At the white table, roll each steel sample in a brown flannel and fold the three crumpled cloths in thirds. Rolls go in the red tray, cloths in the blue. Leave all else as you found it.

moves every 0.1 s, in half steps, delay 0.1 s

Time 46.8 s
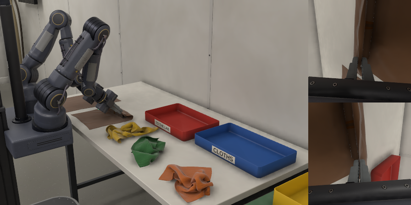C519 R452668696559570540558428539002e435556646 L430669730559570540442571461009e378553726

hold
hold
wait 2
R496498498500500500528 L494500497500500500521
R493498496 L493500496
L493498496
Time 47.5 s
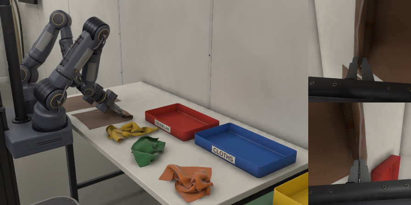C519 R452668696559570540558429539002e435556646 L429669730560570540442572462009e378554726

R494500497 L494498497
R490498493499500501500 L490496493497500503500
R483496488497500503500 L483496488496500504500
R479492487497500506500 L479492487496500504500
R478488488496500507500 L478490488496500507500
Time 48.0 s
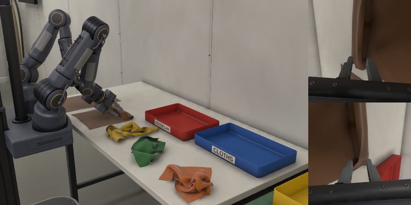C519 R450668694559571539559430539030e434555646 L427668729558571539441570461030e377552726

R485484493490500513500 L483484494493500513500
R492478497487500518500 L489480503488500520500
R496470504485500522500 L490474513485500522500
R494466508484500524500 L488468514484500524500
R494468514485500522500 L487468518485500522500
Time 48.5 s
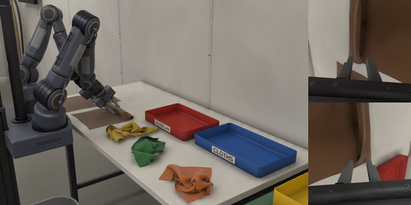C519 R447664693549581532567442545030e425547638 L423664728548581533432558455030e366546727

R494474514485500522535 L488472520485500522500
R497484514485500522500 L488476525487500521500
R497492517485500522500 L487478529487500518500
R498498516485500522500 L485482536488500517500
R500496517485500522500 L485482542488502517500
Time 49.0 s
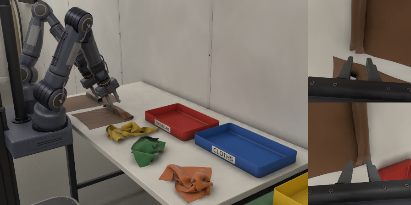C519 R446658697532593521577462551035e421545634 L421657735532592522424539449030e353543736

R504496521487500521500 L486482546490502518500
R505498523487500521500 L485484551491500517500
R508498526487500521500 L485486556490500515500
R509498527487500521500 L483486563490500515500
R511498531487500521500 L483488569490502515500
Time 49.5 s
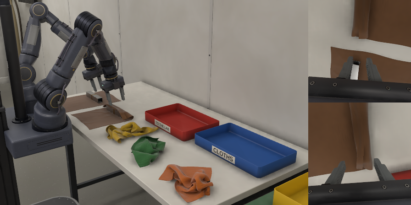C519 R448657703513599509582485554065e430550638 L417653747518598512419522446030e346545746

R509498530487500518500 L486492566490502515500
R505500517493500513500 L491496542
R501500504 L494498514498500504500
hold
hold
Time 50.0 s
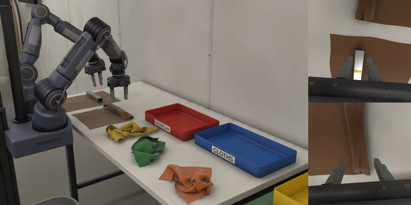C519 R450657709499600500583501555065e437556644 L414651761508600505417510445030e345548751

R494512514499500499493
R489524529
R486528535 L500498500
R489526529500500497500
R491526522500498497496
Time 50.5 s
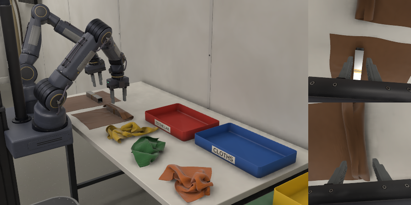C519 R448661714500600500583501555058e437559649 L414651760508600505417510445030e345548751

R494524514
R497520506
R499520501
R499520499
R497520497
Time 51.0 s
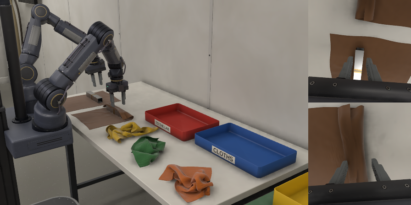C519 R447668717501600499583500556054e439562655 L414651760508600505417510445030e345548751

R499518499
R499516499
R500512497
R500508497500500500493
R497502497
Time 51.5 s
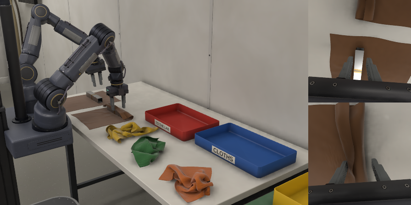C519 R447672717501600499583500556054e440564657 L414651760508600505417510445030e345548751

hold
R493498496
R493498496
R494498497501500499493
hold
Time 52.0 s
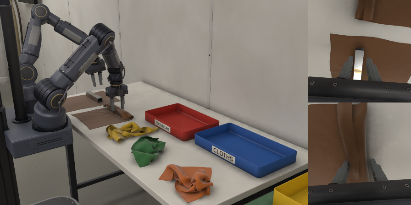C519 R446673717501600499583500556047e439564657 L414651760508600505417510445030e345548751

R499500499500500500493
hold
R500498497500500500493
hold
R499500499500500500493
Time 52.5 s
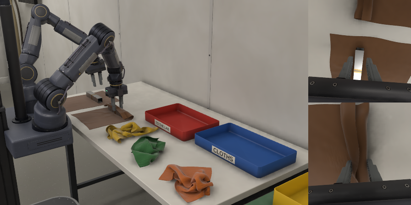C519 R446673717501600500583499556033e439564657 L414651760508600505417510445030e345548751

R499498499500500500504
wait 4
R497496497509500486500
R494494494516500473500
R492492494522500468500
R492494494522500468500
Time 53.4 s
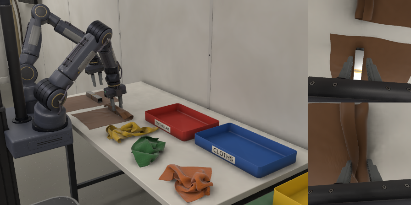C519 R446673716510599505582489555033e435560656 L414651760508600505417510445030e345548751

R492494494522500468500
R492494494520500469500
R492496497518500472500
R493496496515502478500e400486554
R494496494513502479500e420496543
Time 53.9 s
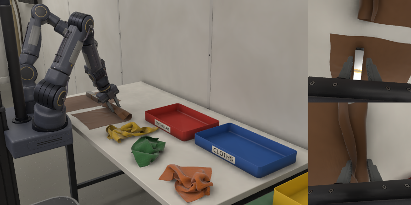C519 R444672715536590523575457551033e414550664 L414651760508600505417510445030e345548751

R496498490513502476500e470504523
R495500491518500472500e514514514
R493498496523500469500
R493498498525500468500
R492500497523500467500
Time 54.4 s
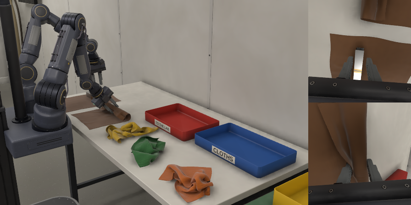C519 R442672713555576535563435543033e407552671 L414651760508600505417510445030e346548751

R490500496522500468500
R492498497516500476500
hold
hold
hold
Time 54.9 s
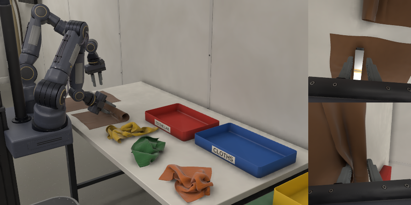C519 R440672713570556545546417531033e407562683 L414651761508600505417510445030e346548751

hold
hold
R502496496
hold
hold
hold
